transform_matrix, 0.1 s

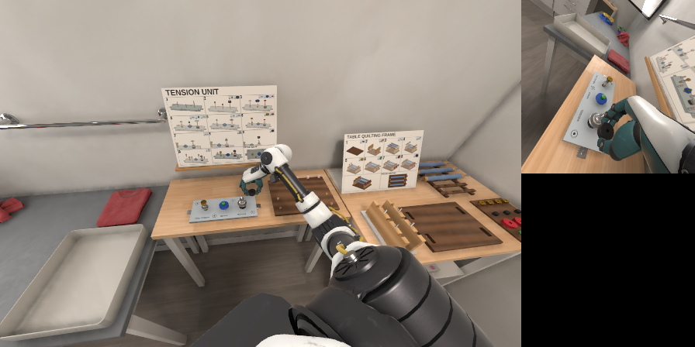R 494 -333 912, 0 0 -100, 64 77 1, 24, tips 15 27 124, 24 65 126, 6 66 125, -10 42 56, -22 42 51. Base. Head -37 41. Camera 69 -56 1483, 59 -45 -67, -60 -80 1
matrix: -0.768 0.640 0.004 0.494 0.640 0.768 0.005 -0.333 0.000 0.006 -1.000 0.912; gripper: 0.024; thumb: 0.015 0.027 0.124; index: 0.024 0.065 0.126; middle: 0.006 0.066 0.125; ring: -0.010 0.042 0.056; little: -0.022 0.042 0.051
base: 0.000 0.000 0.000
head: -0.642 0.719

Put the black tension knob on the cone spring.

matrix: -0.859 0.512 0.002 0.514 0.512 0.859 0.006 -0.303 0.001 0.006 -1.000 0.912; gripper: 0.010; thumb: 0.016 0.041 0.120; index: 0.023 0.057 0.124; middle: 0.006 0.060 0.123; little: -0.021 0.042 0.051
